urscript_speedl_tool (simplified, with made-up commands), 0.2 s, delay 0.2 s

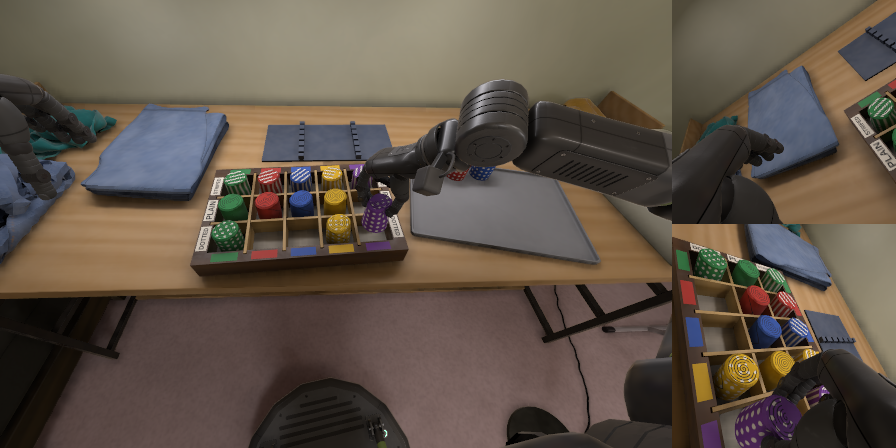R 91 347 316, 1 100 0, -78 0 63, 33, tips 15 22 125, 24 69 126, 6 70 126, -10 40 65, -22 39 59. L -361 229 278, 0 100 0, 19 0 -98, 96, tips 15 12 123, 21 -106 124, 4 -106 125, -13 -107 122, -28 -104 102. Base. Head -11 43. Camera 466, 3 79 61, 100 -3 0

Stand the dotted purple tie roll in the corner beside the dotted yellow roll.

right: speedl(in_tool([0.000, 0.001, 0.093, 0.00, 0.00, 0.00]), a=5)
right: rq_move(175)
right: set_thumb([0.000, 0.000, 0.000])
right: set_index([0.000, 0.000, 0.000])
right: set_middle([0.000, 0.000, 0.000])
right: set_ring([0.000, 0.000, 0.000])
right: set_little([0.000, 0.000, 0.000])
left: speedl(in_tool([0.000, 0.000, 0.000, 0.00, 0.00, 0.00]), a=5)
left: rq_move(0)
left: set_thumb([0.000, 0.000, 0.000])
left: set_index([0.000, 0.000, 0.000])
left: set_middle([0.000, 0.000, 0.000])
left: set_ring([0.000, 0.000, 0.000])
left: set_little([0.000, 0.000, 0.000])
set_base([0.000, 0.000, 0.00])
set_head([0.00, 0.00])
